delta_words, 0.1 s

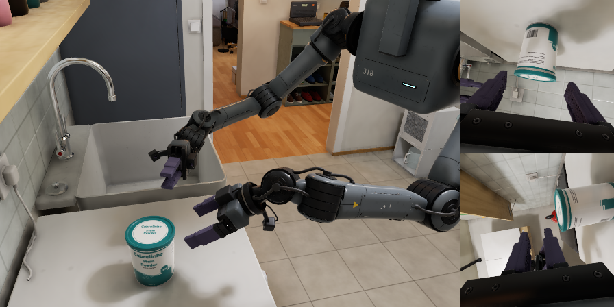R -144 490 746, -17 0 -99, 0 100 0, 24. L -62 519 611, -83 56 7, -9 0 -100, 94. Base. Camera 1525, 1 49 87, 100 -2 0

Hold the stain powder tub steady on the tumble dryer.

R down 20 L down 20 tipaway 0 B500500500
